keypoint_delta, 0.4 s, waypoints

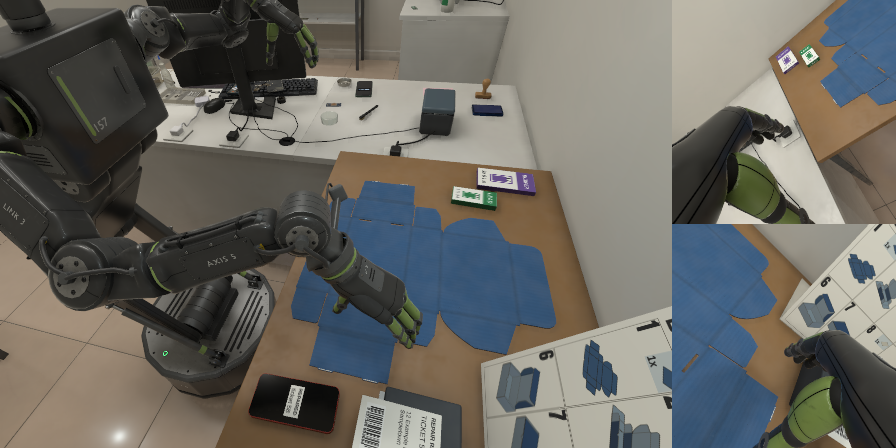R 33 493 266, -8 100 -4, 97 7 -24, 96, tips 15 -12 123, 21 106 124, 4 106 125, -13 107 122, -28 104 102. L -136 320 900, 0 100 0, -97 0 24, 96, tips 15 12 123, 21 -106 124, 4 -106 125, -13 -107 122, -28 -104 102. Base. Camera 609, -4 72 69, 100 6 0

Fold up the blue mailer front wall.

R499532499501499500501499500t500500500i500500500m500500500r500500500l500500500 L608536405494495509494503508 B500500500
